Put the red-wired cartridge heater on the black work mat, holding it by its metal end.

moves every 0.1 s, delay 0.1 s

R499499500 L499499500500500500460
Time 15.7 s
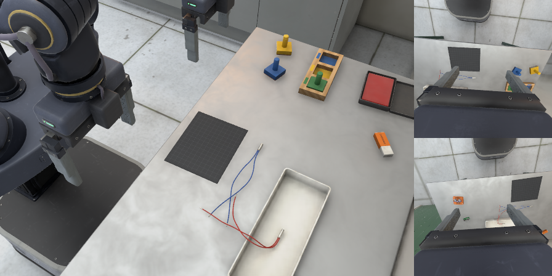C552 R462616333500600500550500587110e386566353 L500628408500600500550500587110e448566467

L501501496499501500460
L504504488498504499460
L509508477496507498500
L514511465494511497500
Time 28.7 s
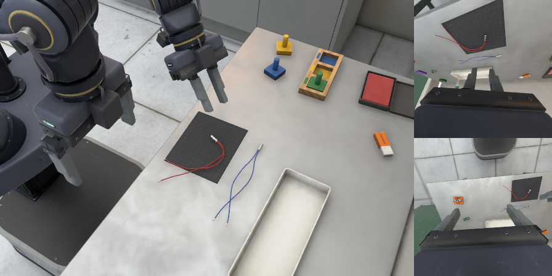C552 R462616333500600500550500587110e386566353 L504650384537581454578500563028e445565470

hold
hold
hold
hold
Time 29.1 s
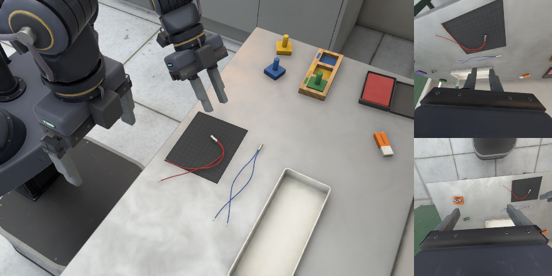C552 R462616333500600500550500587110e386566353 L504650384537581454578500563028e445565470

done
